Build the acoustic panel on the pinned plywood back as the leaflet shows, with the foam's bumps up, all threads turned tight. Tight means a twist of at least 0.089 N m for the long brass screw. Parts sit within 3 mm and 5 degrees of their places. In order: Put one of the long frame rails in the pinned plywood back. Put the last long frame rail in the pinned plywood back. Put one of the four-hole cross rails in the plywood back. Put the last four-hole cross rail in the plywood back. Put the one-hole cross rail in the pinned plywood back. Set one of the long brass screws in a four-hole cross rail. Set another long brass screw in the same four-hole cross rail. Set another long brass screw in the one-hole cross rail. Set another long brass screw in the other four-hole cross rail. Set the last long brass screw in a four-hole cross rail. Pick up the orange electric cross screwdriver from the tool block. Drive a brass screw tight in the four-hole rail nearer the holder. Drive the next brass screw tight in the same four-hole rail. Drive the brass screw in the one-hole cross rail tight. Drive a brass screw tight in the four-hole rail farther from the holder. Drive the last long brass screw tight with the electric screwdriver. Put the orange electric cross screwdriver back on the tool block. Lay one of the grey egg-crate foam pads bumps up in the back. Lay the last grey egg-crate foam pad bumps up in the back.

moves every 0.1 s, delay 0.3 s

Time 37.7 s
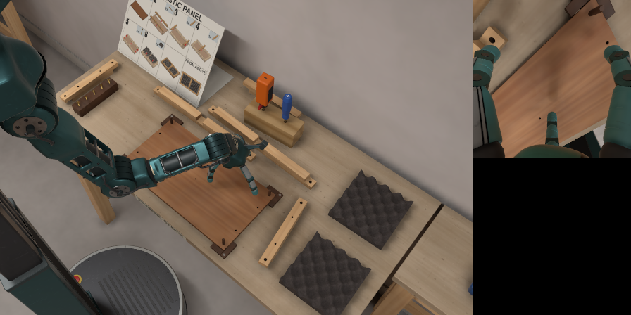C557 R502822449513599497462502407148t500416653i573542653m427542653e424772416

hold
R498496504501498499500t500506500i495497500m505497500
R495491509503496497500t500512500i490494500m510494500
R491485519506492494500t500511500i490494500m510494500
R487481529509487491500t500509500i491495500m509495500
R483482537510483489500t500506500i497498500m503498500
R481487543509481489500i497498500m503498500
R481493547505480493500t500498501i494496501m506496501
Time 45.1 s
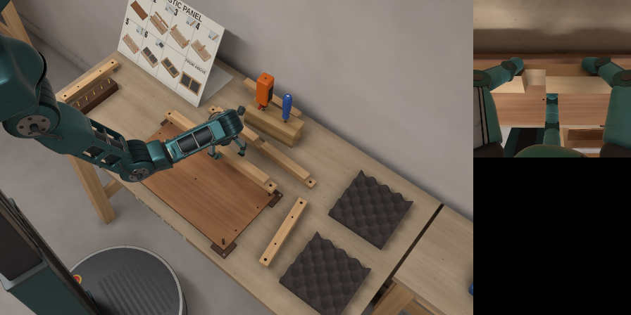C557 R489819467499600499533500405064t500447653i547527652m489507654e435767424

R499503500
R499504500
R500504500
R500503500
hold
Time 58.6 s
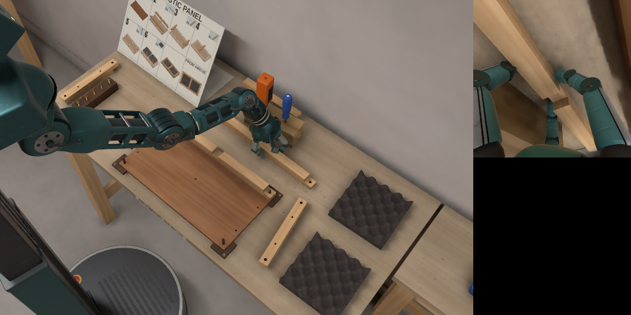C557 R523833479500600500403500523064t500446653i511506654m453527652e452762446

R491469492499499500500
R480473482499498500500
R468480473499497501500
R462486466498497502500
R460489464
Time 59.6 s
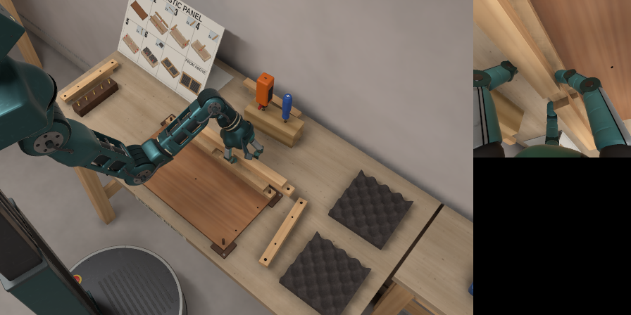C557 R499815458500600498401501517064t500447653i511507655m454527653e433782431

R455503469499501502500
R455503470
R456503470500501501500
R457504470
R461505473499501501500
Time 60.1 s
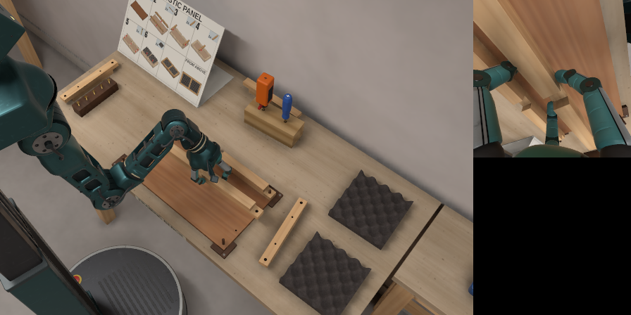C557 R476815440499600498401500517064t500447653i511507655m454527653e412791417

R471508481
R483509488500501501500
R492506495
R498502499500500501500
hold
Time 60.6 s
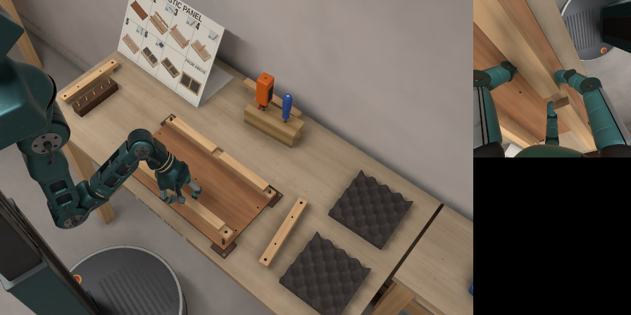C557 R456818427499600497402499519064t500447653i512507655m454527653e390792404

hold
R500502500
R501504500500500501500
R501504500
R500502500
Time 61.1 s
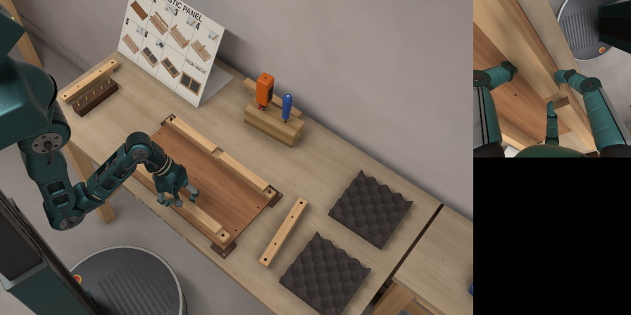C557 R455820426498600497402498519064t500447653i512507655m454527653e387792403

R500502500
R500503500
R500504500
R500504500
hold
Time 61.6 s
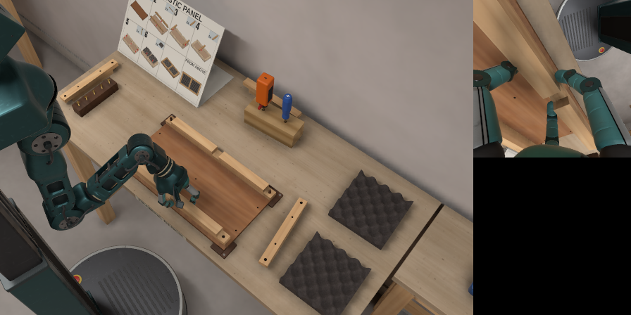C557 R455822426497600497402497519064t500447653i512507655m454527653e387792403

hold
hold
R500506500
R500512500
R500514500
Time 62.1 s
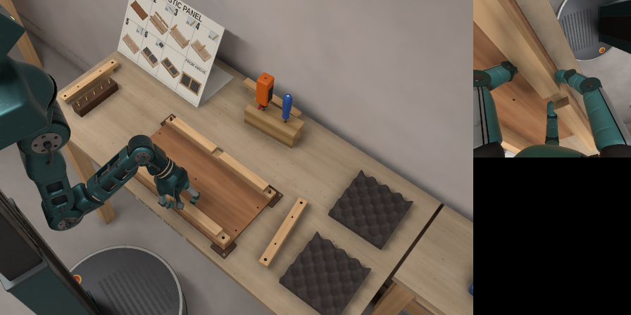C557 R455823426497600497402497519064t500447653i512507655m454527653e386792402

R500513500
R500508500
hold
R500500500501500499500
hold
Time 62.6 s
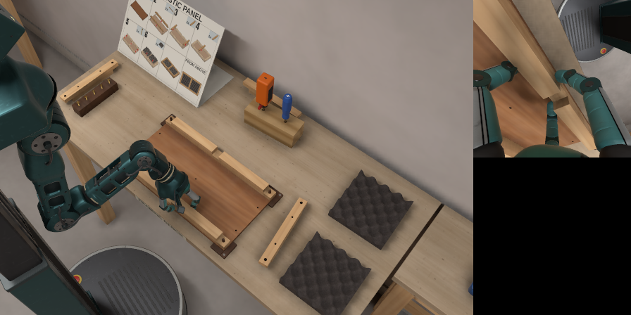C557 R455830426497600497402497519064t500447653i512507655m454527653e384791401

R500500500500500500500
Rt500488500i505503500m490506500
Rt500479498i508505499m483510498
Rt500473495m481511497
Rt500484497i509505499m485508497
